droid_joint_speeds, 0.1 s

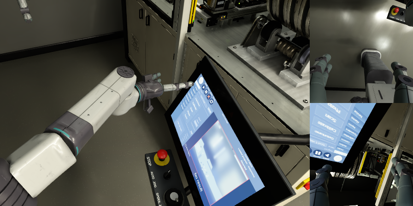R joints 114 2 -116 50 -138 26 150, 887 61 1115, 93 28 -24, -35 87 -35, 126, tips 0 -75 146, 12 74 147, -12 74 147. L joints 163 32 -134 69 -43 109 -67, 509 248 1363, 0 0 -100, 0 -100 0, 126, tips 0 75 145, 12 -74 147, -12 -74 147. Torso joints 233. Camera 548 -461 1627, 33 62 -71, 90 -43 3

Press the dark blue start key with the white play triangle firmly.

[-0.13, -0.11, -0.01, -0.36, 0.17, -0.19, -0.23, 0.00, 0.000, 0.000, 0.000, 0.000, 0.000, 0.000, 0.000, 0.000, 0.000, -0.01, 0.00, 0.00, -0.01, 0.00, 0.00, 0.00, 0.00, 0.000, 0.000, 0.000, 0.000, 0.000, 0.000, 0.000, 0.000, 0.000, 0.000]
